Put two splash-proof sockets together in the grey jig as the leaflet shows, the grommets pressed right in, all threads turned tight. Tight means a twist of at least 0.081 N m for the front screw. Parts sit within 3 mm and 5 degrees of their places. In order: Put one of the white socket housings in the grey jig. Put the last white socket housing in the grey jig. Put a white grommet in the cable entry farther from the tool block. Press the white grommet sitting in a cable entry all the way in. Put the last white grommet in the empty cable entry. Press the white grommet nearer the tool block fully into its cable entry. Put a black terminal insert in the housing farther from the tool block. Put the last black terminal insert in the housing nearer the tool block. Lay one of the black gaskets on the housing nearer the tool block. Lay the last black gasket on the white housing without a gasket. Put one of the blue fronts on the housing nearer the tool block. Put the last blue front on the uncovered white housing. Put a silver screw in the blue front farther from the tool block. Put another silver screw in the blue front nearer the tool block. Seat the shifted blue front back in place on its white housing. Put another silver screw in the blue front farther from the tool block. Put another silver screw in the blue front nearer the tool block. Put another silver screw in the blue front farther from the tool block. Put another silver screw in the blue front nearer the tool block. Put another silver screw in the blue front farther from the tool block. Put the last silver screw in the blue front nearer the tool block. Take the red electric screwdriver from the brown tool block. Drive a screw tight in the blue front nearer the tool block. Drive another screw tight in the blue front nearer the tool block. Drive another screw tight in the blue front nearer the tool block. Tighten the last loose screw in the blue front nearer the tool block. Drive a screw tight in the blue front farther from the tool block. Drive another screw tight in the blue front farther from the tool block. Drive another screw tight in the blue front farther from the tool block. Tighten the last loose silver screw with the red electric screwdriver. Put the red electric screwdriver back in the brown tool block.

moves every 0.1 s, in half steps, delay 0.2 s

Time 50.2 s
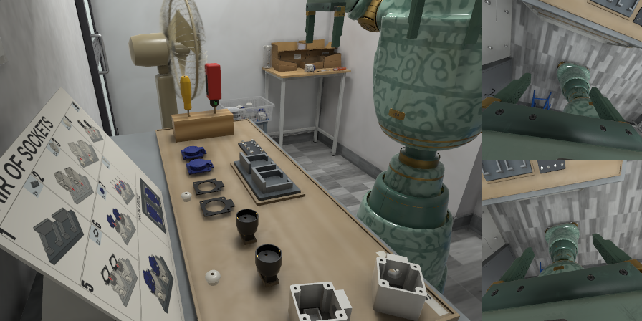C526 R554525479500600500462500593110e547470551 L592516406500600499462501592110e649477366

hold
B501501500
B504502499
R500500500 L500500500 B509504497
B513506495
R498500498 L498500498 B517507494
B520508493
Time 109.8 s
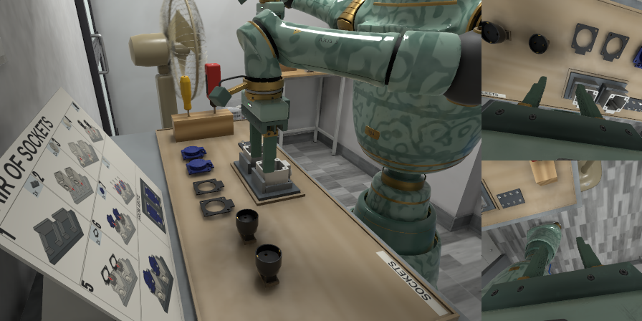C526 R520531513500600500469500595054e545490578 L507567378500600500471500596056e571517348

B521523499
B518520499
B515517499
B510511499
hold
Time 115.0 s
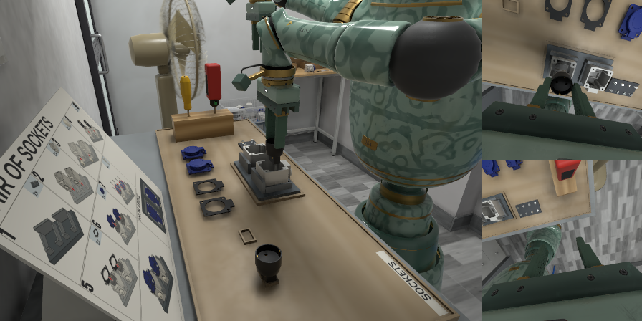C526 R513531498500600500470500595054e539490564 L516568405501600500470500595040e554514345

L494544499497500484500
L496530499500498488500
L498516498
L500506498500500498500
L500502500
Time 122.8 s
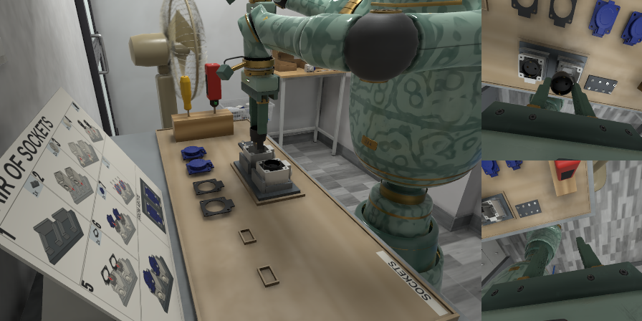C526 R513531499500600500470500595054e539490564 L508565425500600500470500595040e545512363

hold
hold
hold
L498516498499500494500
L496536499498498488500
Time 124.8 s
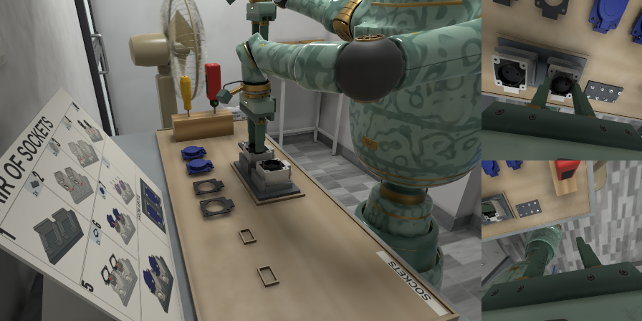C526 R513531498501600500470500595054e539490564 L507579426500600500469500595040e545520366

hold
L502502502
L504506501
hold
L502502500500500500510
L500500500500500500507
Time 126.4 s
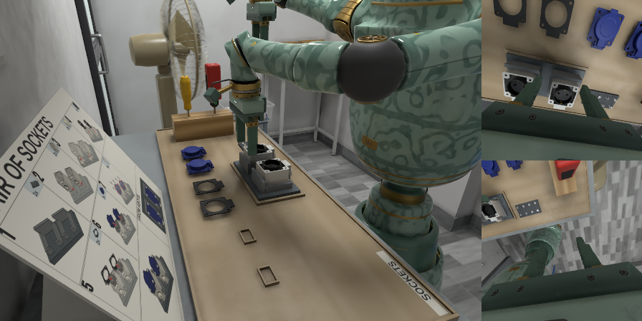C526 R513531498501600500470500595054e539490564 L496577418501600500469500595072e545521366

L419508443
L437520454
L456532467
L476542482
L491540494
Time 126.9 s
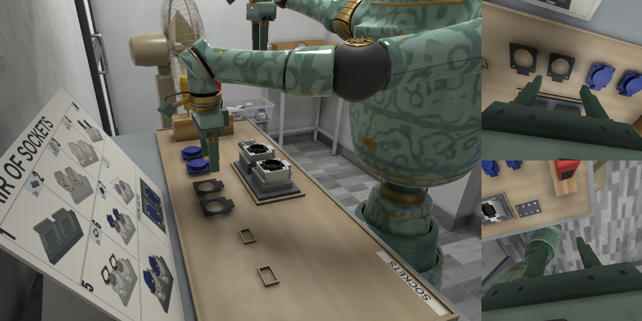C526 R513531498500600500470500595054e539490564 L478581405501600500469500595072e543522375

L498526500
hold
hold
hold
L502514498
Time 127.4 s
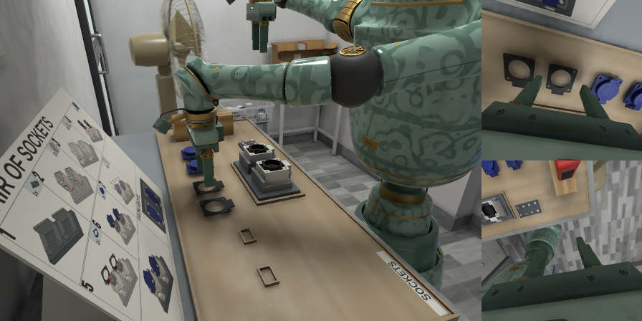C526 R513531498501600500470500595054e539490564 L477587405500600500469500595072e543525378

L504530497
L504534497
L502526500
L500512500
hold
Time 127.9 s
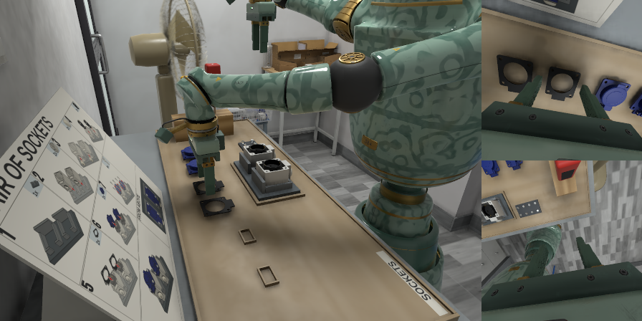C526 R513531498501600500470500595054e539490564 L477593404500600500469500595072e544528378

hold
L502500500500500500480
hold
hold
hold
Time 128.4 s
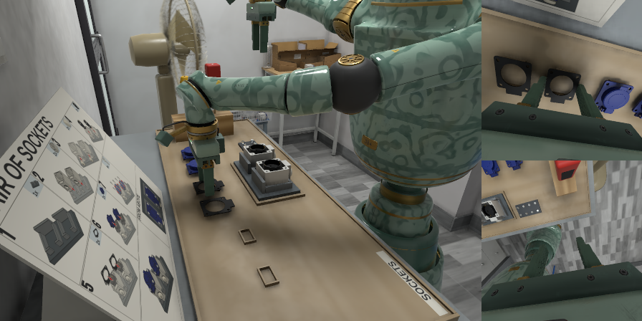C526 R513531498501600500470500595054e539490564 L477593404500600500469500595053e544529379

L500496502
L500480502
L505460503
L526448518500500498500
L547446536501500494500
L564450551503500491500
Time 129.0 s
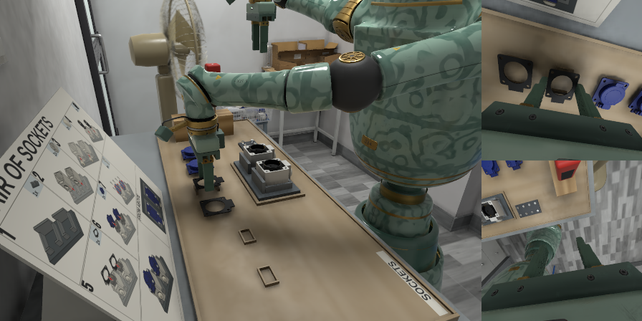C526 R513531498501600500470500595054e539490564 L478588405500600500469500595052e544526375

L571456558504500489500
L576460560504500487500
L571462556504500487500e497470492
L557470545e495474497
L540480531503500493500
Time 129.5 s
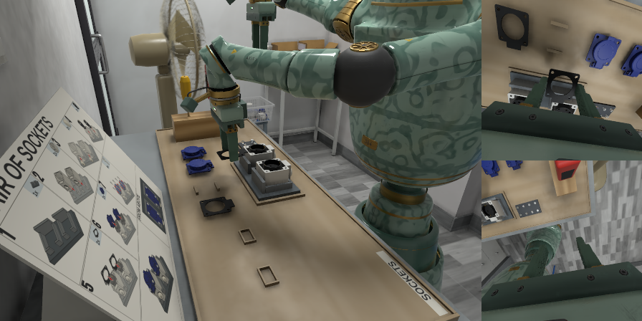C526 R513531498501600500470500595054e539490564 L495576419507600502469500595052e544521369

L523488516
hold
L502498502500500498500
L500500500
L500500500
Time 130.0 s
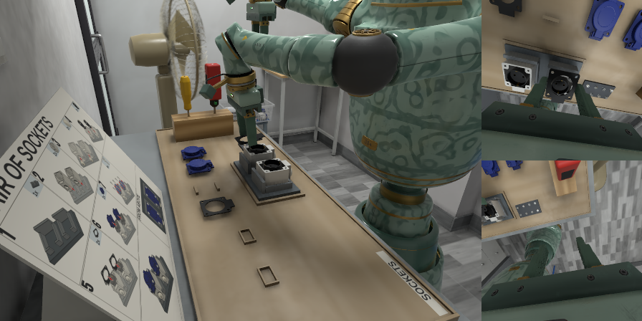C526 R513531498501600500470500595054e539490564 L502572425511599504469500595052e543518369

L502502500502500498500
L511510504505500495500
L519522507510498490500
L524524508512498490500
L519520507510498490500
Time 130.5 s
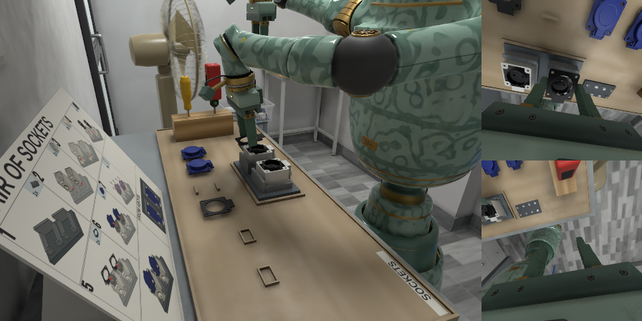C526 R513531498501600500470500595054e539490564 L503574425514599506469499595052e544521369

L513514504507500495500
L506508501
L504502501
L507500503
L509500503499500504500
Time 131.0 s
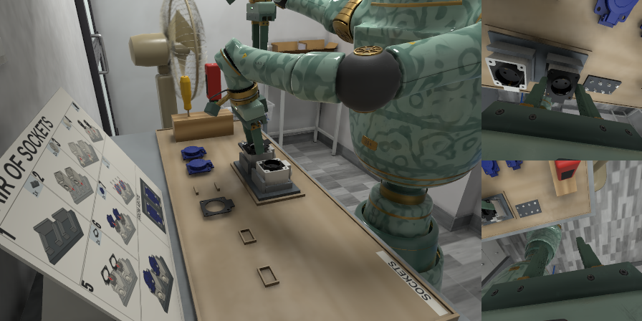C526 R513531498501600500470500595054e539490564 L507579426520597513468494595052e545524367

L508500501497500509500
L506502501495500515500
L502504500492500522500
L500506500492500522500
L498506498495500517506
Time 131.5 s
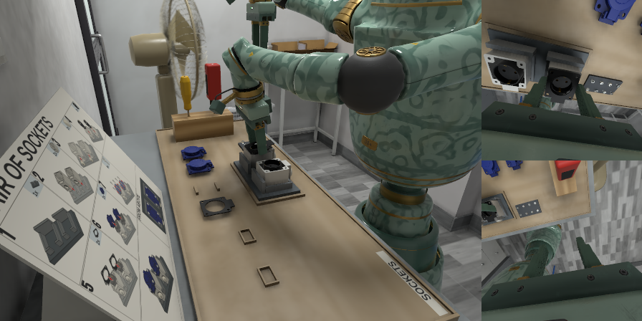C526 R513531498501600500470500595054e539490564 L508579427511599510469494595055e546524364

L498506498498500511500
L496504499
hold
hold
L498506498
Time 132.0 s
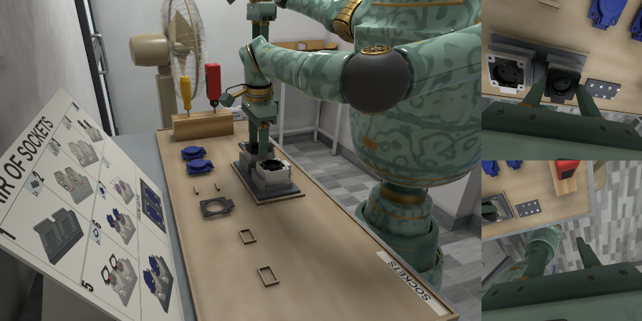C526 R513531498500600500470500595054e539490564 L508579427500600506469494595056e546524363

hold
L500504498
L500502498503500493500
L500498498505500485500
L498494498508500478500
L496492501508500476500
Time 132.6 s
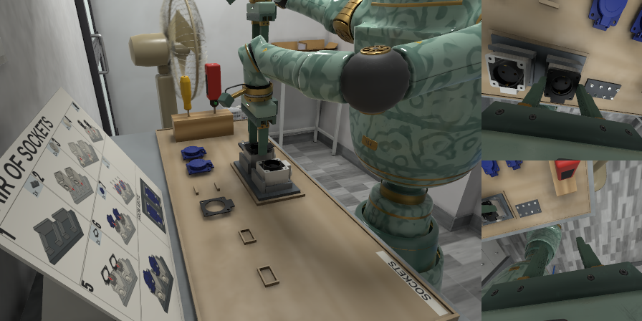C526 R513531498500600500470500595054e539490564 L508579427504600507469494595056e546524364

L494490499505500485500
L491490497
L485484495499500504500
L481476493497500507500
L481476493497500507500
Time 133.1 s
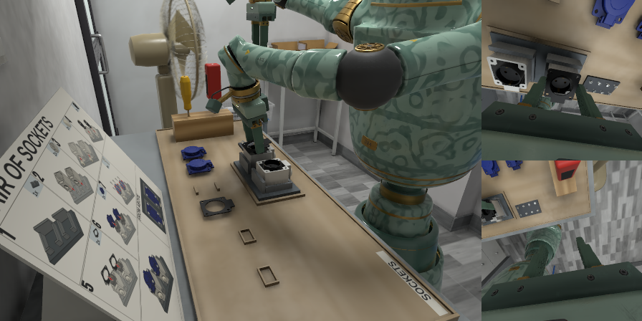C526 R513531498500600500470500595054e539490564 L506577426516598512468494595056e545522366

L485482495499500506500
hold
L498496498
hold
hold
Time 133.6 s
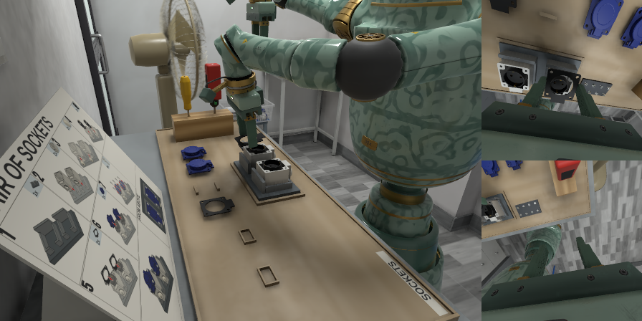C526 R513531498501600500470500595054e539490564 L502573425511599510468494595056e544520367

L511512504501500496500
L521524506503502493500
L523528506503502493500
L519522505503500493500
L513514504
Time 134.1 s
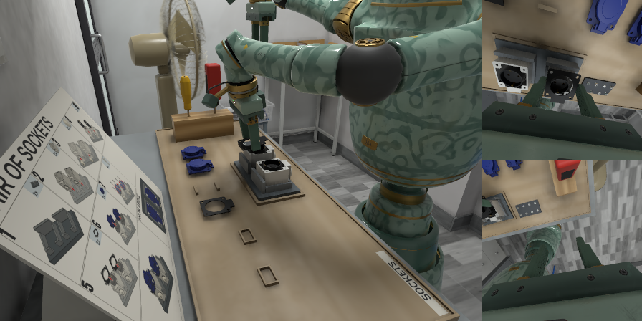C526 R513531498501600500470500595054e539490564 L505577426515598512469494595056e545522366

L507508503
L504504501
L507502503
L509502503500500502500
L511504502499500506500
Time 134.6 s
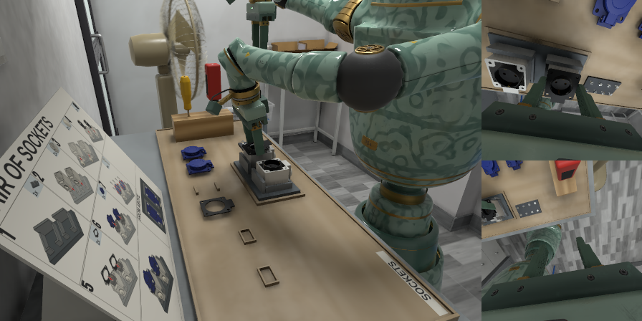C526 R513531498501600500470500595054e539490564 L507579426516598512469494595056e545524366

L509506503497500515500e506510487
L504508501494500523500e507512484
L502510502494500521500
L500510500495500517500
L498508500
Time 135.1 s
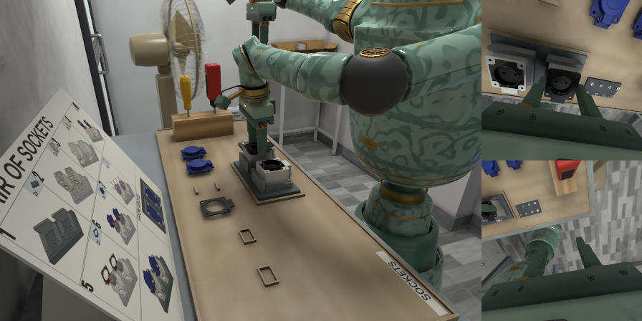C526 R513531498500600500470500595054e539490564 L508579427502600507470494595056e546524363

L498508498501498504500
hold
L498508498502500502500
hold
hold
L498504500503500493500
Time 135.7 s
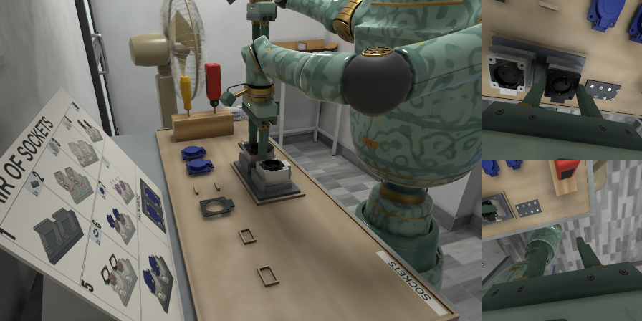C526 R513531498500600500470500595054e539490564 L508579427497600506470494595056e546524363

L498500500505500485500
L498496500508500478500
L496494499510500478500
L493492497508500486500
L489490496
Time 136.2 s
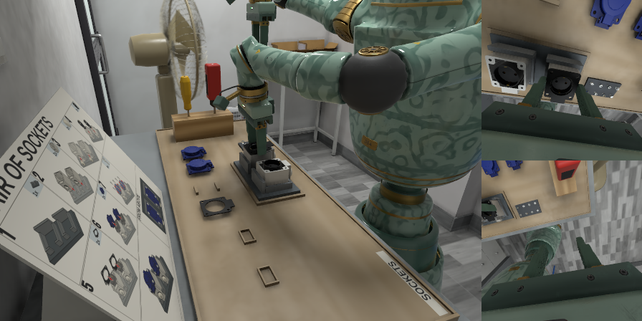C526 R513531498501600500470500595054e539490564 L507579427511599510469494595056e546524365

L483482495498500502500
L479476494497500507500
L481478493497500509500
L487484494497500507500
L493490497
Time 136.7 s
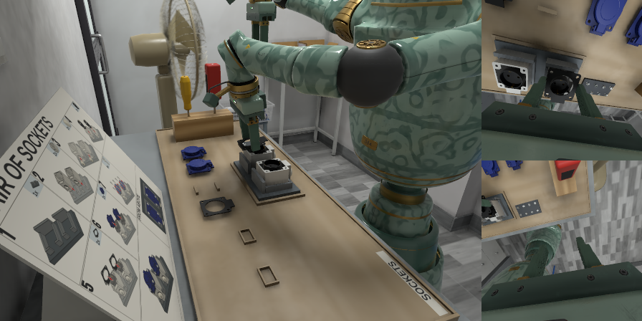C526 R513531498500600500470500595054e539490564 L503575425510599511469493595056e545521366

hold
hold
hold
L519518507504502491500
L535534512507502482500
L528530507504500487500
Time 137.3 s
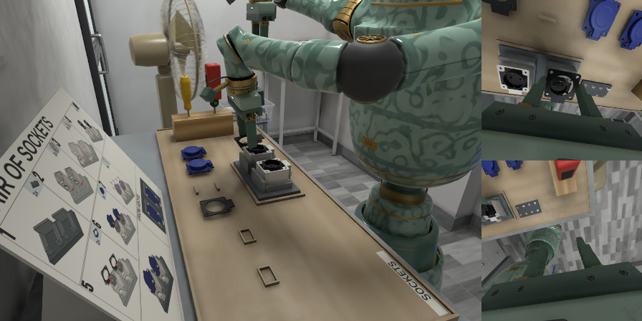C526 R513531498501600500470500595054e539490564 L502574425509599510469493595056e545521366

L513514504501500494500
L506502501
L507500503500500500500
L509500503499500504500
L509502503497500509500
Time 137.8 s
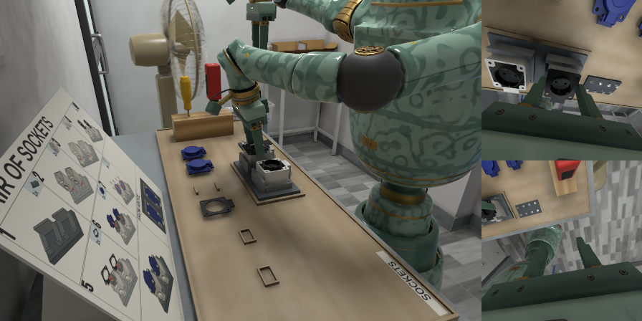C526 R513531498501600500470500595054e539490564 L507579427517598512469493595056e545524366

L504504501497500517500
L502506500494500521500
L500508498494500521500
L498508498495498517500
L498508498498498511500
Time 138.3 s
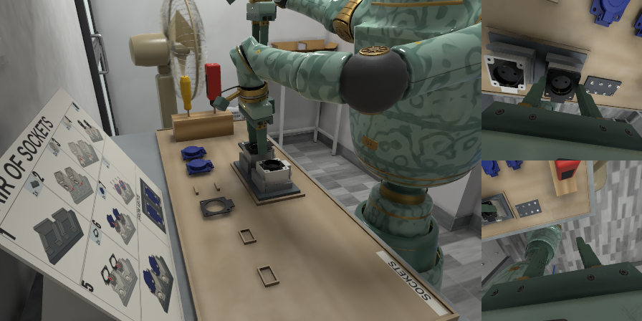C526 R513531498500600500470500595054e539490564 L508579427504600508470494595056e546524363

L495508497
L495508497500500502500
hold
hold
L498504498503502493500
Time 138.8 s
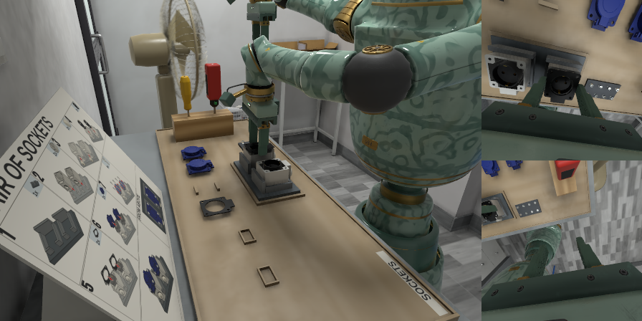C526 R513531499500600500470500595054e539490564 L508579427498600506470494595056e546523363

L498500498506502487500
L496496499509500480500
L496494499508500478500
L493492497505500485500
L489490498
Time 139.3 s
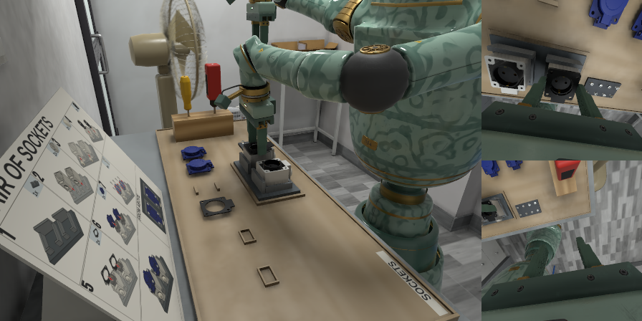C526 R513531498501600500470500595054e539490564 L507579427509599510469493595056e545523365

L485484495498500502500
L481478493497500507500
L481478493497500507500
L485482495499500506500
L493490497
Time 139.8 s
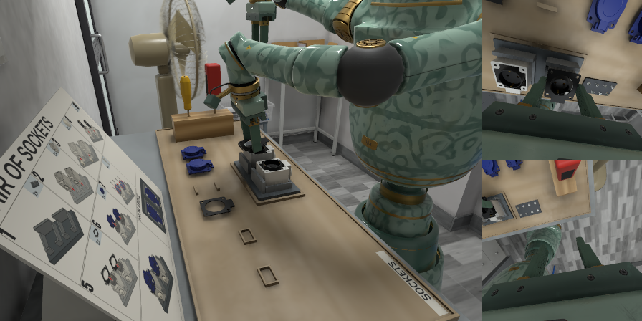C526 R513531498500600500470500595054e539490564 L503575425511599510469493595056e545520366

hold
hold
hold
L517518505503500491500
L532536510505500483500
L526532508504500487500
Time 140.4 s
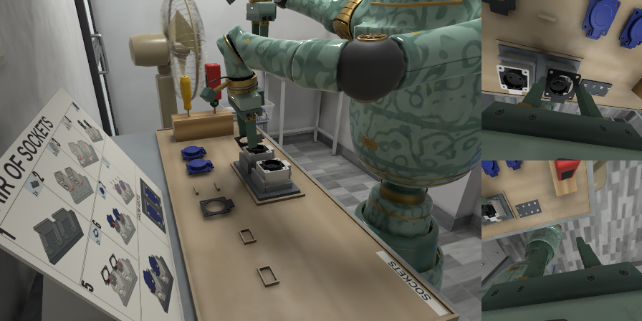C526 R513531498501600500470500595054e539490564 L502574425509599510470493595056e545521366

L513514504
L506502501
L509502503
L509502503500500502500
L509504503499500506500e504510491
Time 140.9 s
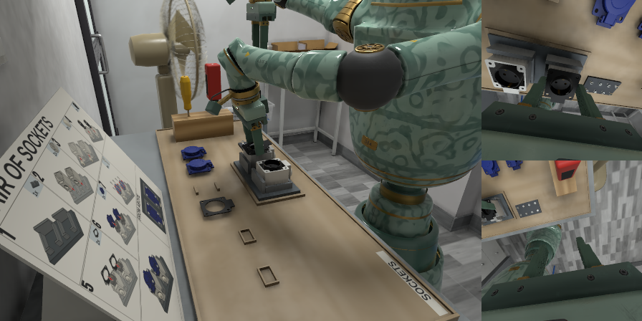C526 R513531498501600500470500595054e539490564 L507579426516598512469493595056e545523366

L507504503497498515500e506510487
L504506501494498521500
L502508500494500521500
L500508500495500517500
L498508498498498511500
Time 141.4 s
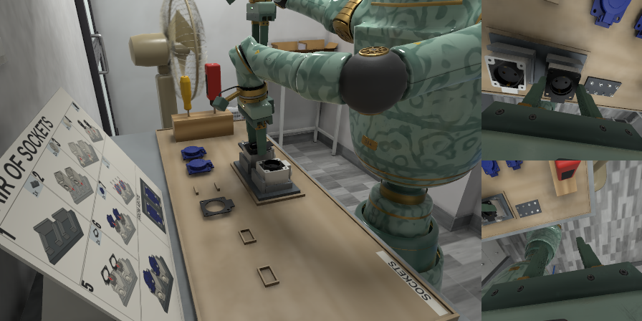C526 R513531498501600500470500595054e539490564 L508579427504600508470494595056e546524363

L496508499
hold
hold
L498504500498500500500
L500502500496500501500
